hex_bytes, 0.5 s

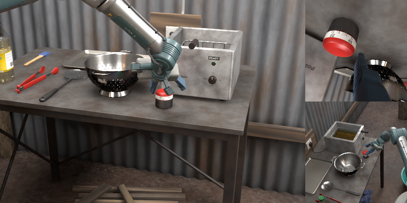R 9 547 1410, -14 71 69, -98 -1 -18, 90. Camera 1422, 0 39 92, 100 0 0

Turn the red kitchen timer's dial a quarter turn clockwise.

7FB7AE90C7F88117FA71C
